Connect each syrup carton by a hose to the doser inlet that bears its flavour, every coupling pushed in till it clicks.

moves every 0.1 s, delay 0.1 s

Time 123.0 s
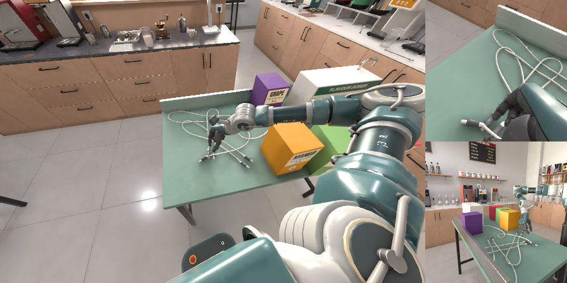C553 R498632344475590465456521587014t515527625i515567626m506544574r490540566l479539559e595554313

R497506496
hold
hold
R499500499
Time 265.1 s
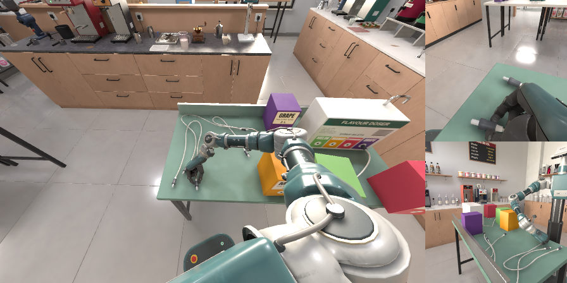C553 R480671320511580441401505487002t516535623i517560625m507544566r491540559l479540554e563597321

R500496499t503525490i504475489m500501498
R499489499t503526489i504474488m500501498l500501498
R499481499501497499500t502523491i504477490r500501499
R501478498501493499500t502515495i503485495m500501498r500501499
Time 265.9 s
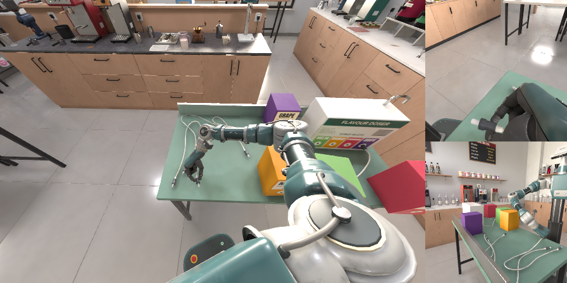C553 R482660319525580445406508468002t515535624i516560625m507545562r490542556l478542551e562591324

R504489496501484498500t501511496i502489496
R503492497501489498500
hold
hold
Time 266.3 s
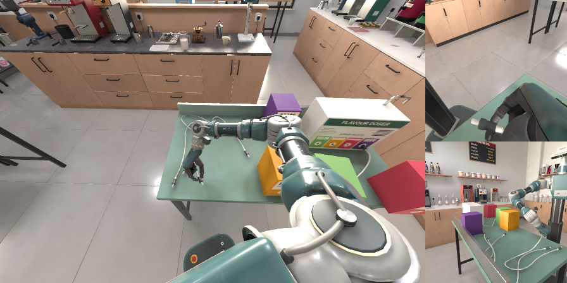C553 R484656318538580453414511450002t515535624i516560625m507545562r490543556l478542551e557589327

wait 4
R499500498
hold
R499500498
hold
hold
B499497497
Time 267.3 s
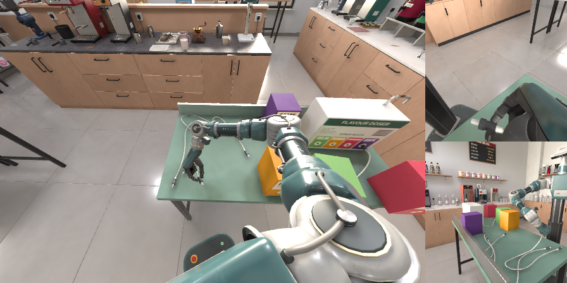C553 R484656318538580453414511450002t515535623i516560625m507545562r490543556l478542551e556589327

B496488490
B491476480
B486465470
B483459464
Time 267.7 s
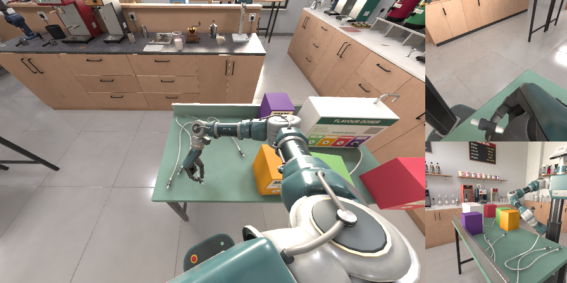C553 R485656318538579453414512450002t515535623i516560625m507545562r490543556l478542551e555589328

B483457462
B484460465
B487468472
B492479482
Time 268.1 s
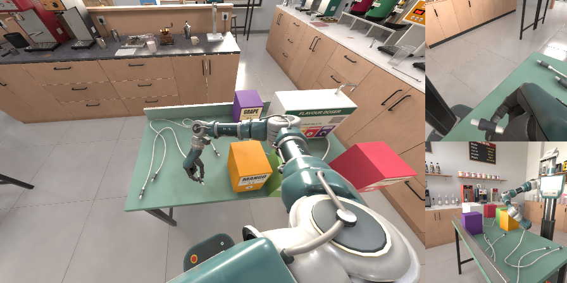C553 R484656318538580453414511450002t515535623i516560625m507545562r490543556l478542551e552589327

B497492492
hold
hold
hold
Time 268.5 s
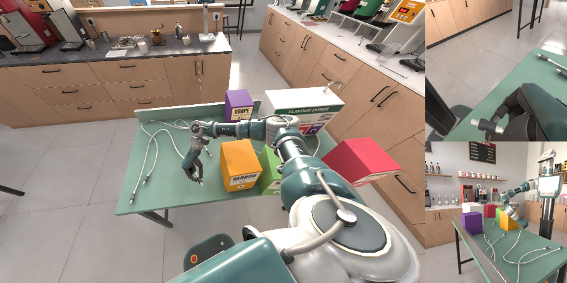C553 R483656318538579453414511450002t515535623i516560625m507545562r490543556l478542551e555589327

hold
hold
hold
hold
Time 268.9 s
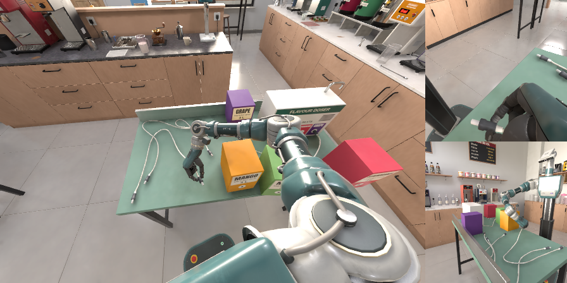C553 R484656318538580453414511450002t515535623i516560625m507545562r490543556l478542551e556589327

hold
hold
hold
R502500505501498499500
R505500513502495498500
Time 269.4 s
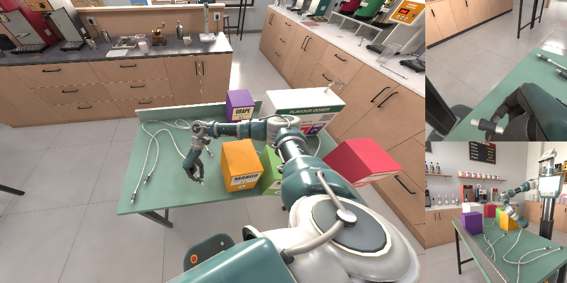C553 R484656318538579453414511450002t515535623i516560625m507545562r490543556l478542551e556589327

R509500525503491497500
R512500534504488496500
R515500540505486496500
R516501543506485495500t502513496i502488496
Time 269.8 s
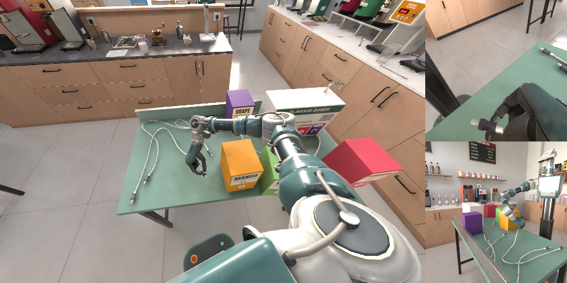C553 R488656328546579460421516441002t515535623i516560625m507545562r490543556l478542551e551587329

R517501544507484495500t502516494i502485494
R517500543507484496500t503519493i503482493
R521500539506483497500t503522491i504479491
R526501534505482497500t503524490i504476490
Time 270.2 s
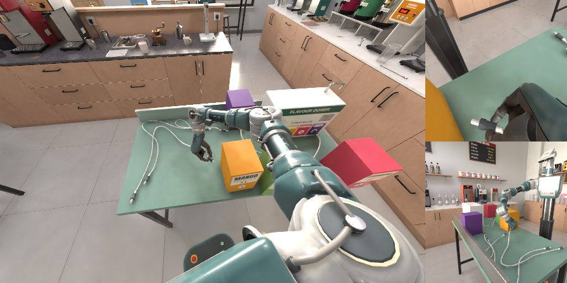C553 R496656347557579478437526427002t515535623i516560625m507545562r490543556l478542551e540584331

R534501526504481498500t504527488i504474487
R540500518503481499500i500474486
R546500513501480499500t508525490i501476489
R548500510500480499500t508518494i503485494
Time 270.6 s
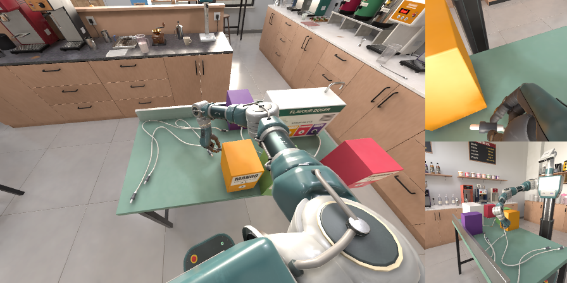C553 R510657360563578498458532415001t512536623i516559624m507545562r490543556l478542551e540581332

R549501509500480499500t507513496i502490497
R549501509500480499500
R549501509500479499500t503514496
R549500509500479499500t501513496
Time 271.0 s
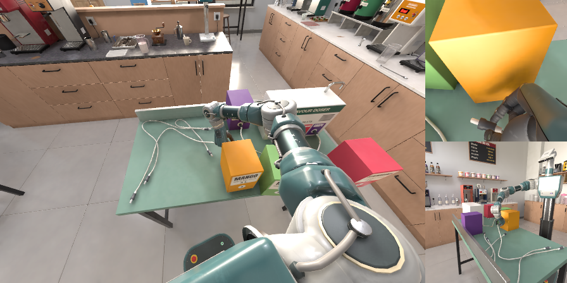C553 R530657366561577517485532407002t517535624i516559625m507545562r490543556l478542551e552578332

R549500509500480500500
R549500509501480500500
R550500508501480499500
R550499506501479499500
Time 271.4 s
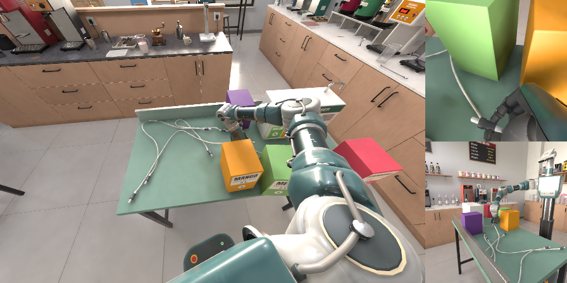C553 R550658371554577534513532406002t517535624i516560625m507545562r490543556l478542551e566574329

R550498503501479500500
R551497500501478501500
R552496498501478502500e542484475
R552495497501478502500
